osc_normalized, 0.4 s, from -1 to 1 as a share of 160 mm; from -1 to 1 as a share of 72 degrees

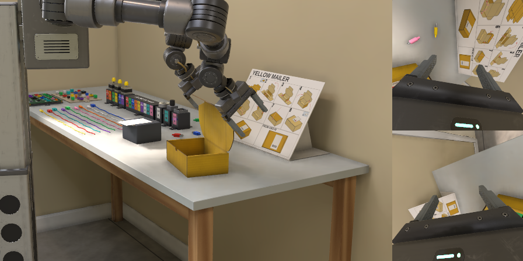R 623 -135 188, 65 11 -75, -72 -25 -65, 96. L 565 221 190, 65 11 -75, 75 1 66, 96. Base. Camera 116 -1924 595, 18 96 -23, 98 -18 1

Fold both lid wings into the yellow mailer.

[-0.022, 0.117, -0.001, 0.000, 0.000, 0.007, -0.75, 0.002, -0.103, -0.006, 0.000, 0.000, 0.007, -0.74, 0.000, 0.000, 0.000]
